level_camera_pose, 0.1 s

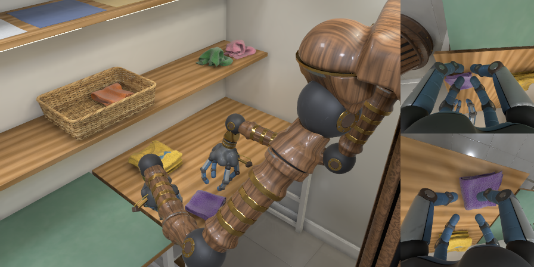R 41 1094 1281, -27 96 -10, -93 -29 -24, 67, tips 0 -43 179, 44 0 179, 0 43 179, -43 0 178. L -164 1057 1083, 8 96 28, -100 8 -1, 28, tips 0 24 179, 24 0 179, 0 -24 179, -24 0 179. Base. Camera 1196, -2 55 83, 100 3 0
R510773570473596490407471476067t500500500i500500500m500500500r500500500 L459764521508596528400508499028t500500500i500500500m500500500r500500500 B500500500

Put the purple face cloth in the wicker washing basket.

R510774570476596487405475484068i500500499m500501500 L460764520508595530400508499029m500500499
